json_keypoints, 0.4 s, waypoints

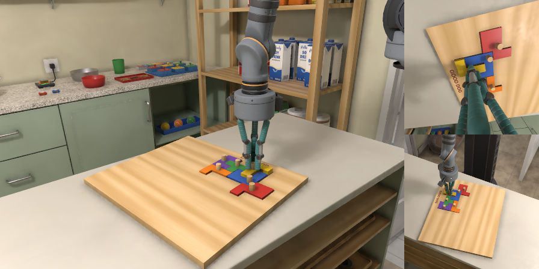R 549 45 46, 0 -1 -100, -65 76 -1, 12. Camera 19 576 433, 76 -53 -37, -58 -81 -4
{"arm": {"points": [549.0, 46.0, 165.7, 559.5, 32.7, 45.8, 538.4, 57.5, 45.6]}}

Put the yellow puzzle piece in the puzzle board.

{"arm": {"points": [548.6, 45.6, 156.4, 555.2, 37.2, 36.4, 542.1, 52.5, 36.3]}}
